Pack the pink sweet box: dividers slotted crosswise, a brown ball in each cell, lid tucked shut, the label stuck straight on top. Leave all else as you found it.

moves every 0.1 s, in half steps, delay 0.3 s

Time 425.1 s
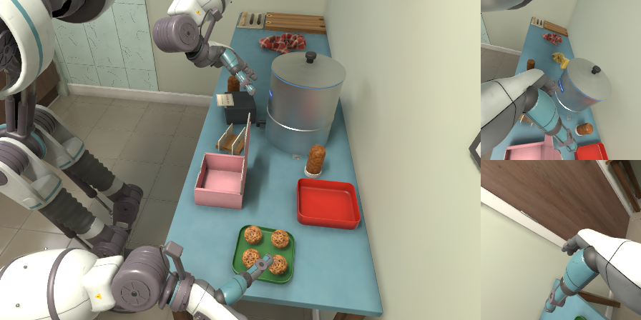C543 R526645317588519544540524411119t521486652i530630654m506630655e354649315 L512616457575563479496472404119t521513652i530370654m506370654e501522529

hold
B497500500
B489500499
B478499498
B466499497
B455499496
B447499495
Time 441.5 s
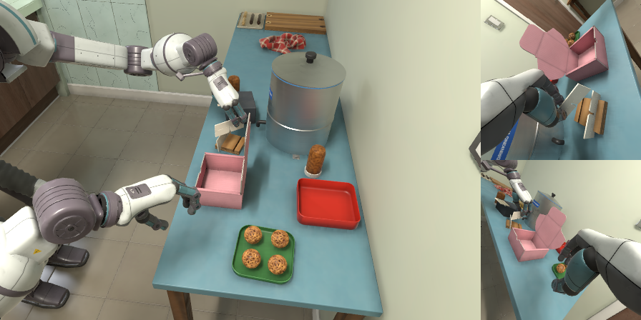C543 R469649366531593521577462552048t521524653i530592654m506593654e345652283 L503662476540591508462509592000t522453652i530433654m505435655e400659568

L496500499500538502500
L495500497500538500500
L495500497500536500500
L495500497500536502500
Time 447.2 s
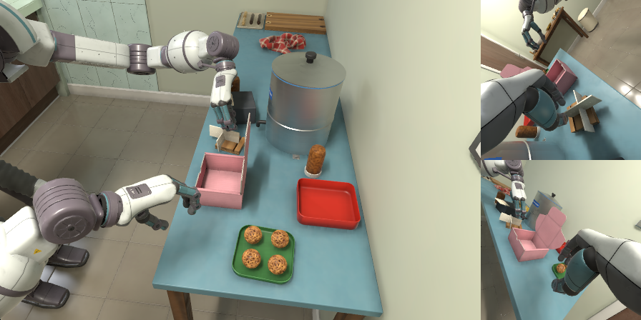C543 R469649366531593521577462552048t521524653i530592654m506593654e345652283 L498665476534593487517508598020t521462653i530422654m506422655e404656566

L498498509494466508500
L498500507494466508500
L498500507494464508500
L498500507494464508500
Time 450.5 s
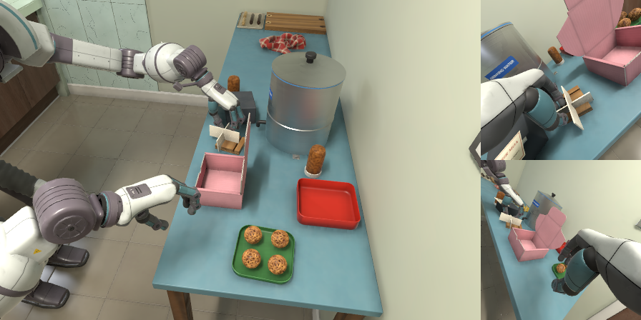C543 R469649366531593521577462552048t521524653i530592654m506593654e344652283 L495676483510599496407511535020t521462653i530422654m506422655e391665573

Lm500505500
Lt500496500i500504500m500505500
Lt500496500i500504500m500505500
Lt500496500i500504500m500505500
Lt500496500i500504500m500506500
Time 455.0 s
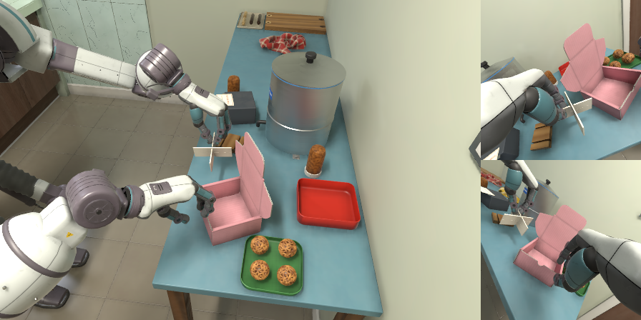C543 R479659375531594516585465540023t522538652i530581653m506583654e356662292 L486653441513599489401514510000t521452653i530433654m506434655e415667539

Rt500499500i500500501m500500501 L498500523491500498500
Rt500501500i500500501m501500500
Rt500506498i500496499m500497499
Rt500497501i500499500m499500500 L500500500
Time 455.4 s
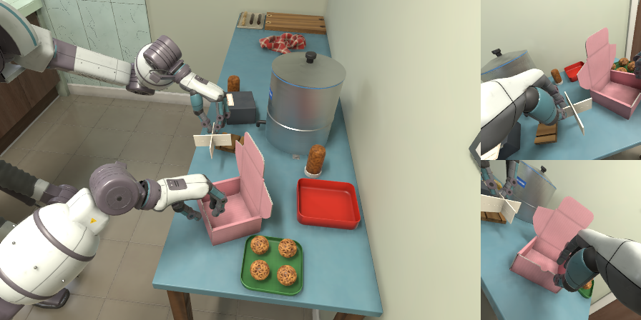C543 R484664380531594512588466534022t522538652i530581654m505581654e362667298 L485652453515596475402517506000t521452653i530433654m506434655e405671551

Rt500503500i500495499m500498500
Rt499494502i500503501m500501501
R500504500t500498501i500501501m500499501
R503520497500498500500
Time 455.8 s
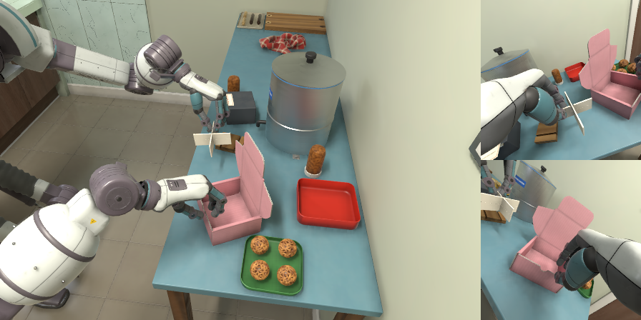C543 R484664380532594512588466534014t522543651i530577653m506578653e362667298 L485653453515595474402517507000t521452653i530433654m506434655e404671553

R505538495500496500500
R503544495
R500538498
R500524500
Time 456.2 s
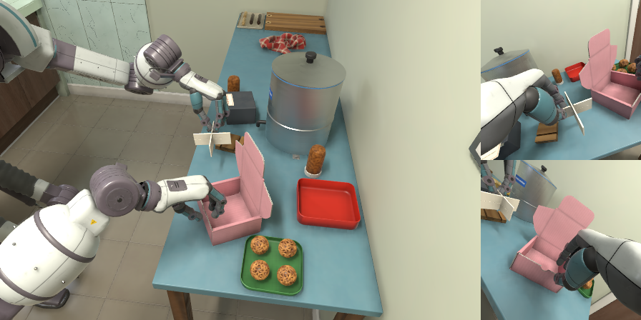C543 R484665380532594512588466534020t521538653i530579655m506578655e361667298 L485653454515595474402518507000t521452653i530433654m506434655e404671553

hold
hold
Rt500501500i500497499m500497499
Rt500505500i500493499m500494499
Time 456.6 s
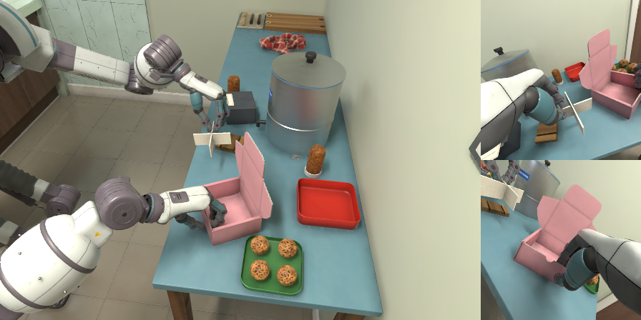C543 R485673379531594513587466535020t521538653i530579655m505578655e358670299 L485653453515595474402517507000t521452653i530433654m506434655e404671553

Ri500494500m500494500
Rt500504500i500496500m500495500
Rt500504500i500496500m500495500
Rt500504500i500495500m500495500
Rt500504500i500495500m500495500
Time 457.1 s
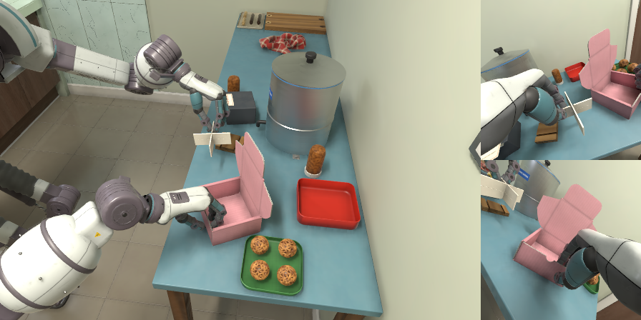C543 R485673379531594513587466535010t522542653i530573655m505573654e358670299 L485653453515595474402517507000t521452653i530433654m506434655e404671553

Rt500504500i500495500m500495500
Rt500501500i500499500m500499500
Rt500506498i500496498m501498498
Rt501511496i500493497m501497498
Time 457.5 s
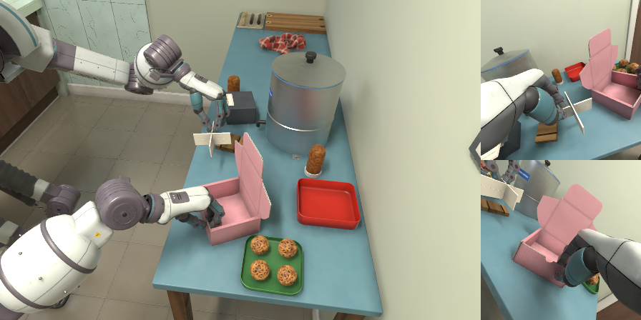C543 R485673379531594513587466535002t522546653i530568655m505568655e358670299 L485653453515595474402517507000t521452653i530433654m506434655e404671553

Rt501514495i500491496m501495497
hold
R499500504m500495498
R494500518500506500500
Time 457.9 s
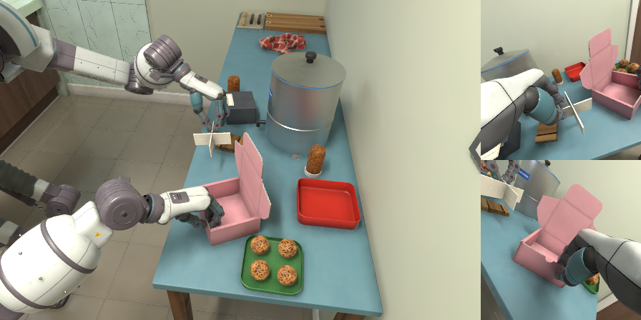C543 R485673379531594513587466535000t522548653i530567654m506567654e358670299 L485653453515595474402517507000t521452653i530433654m506434655e404671553

R490500535500514500500
R489500546500518500500
R488500549500518500500
R488500549500518500500
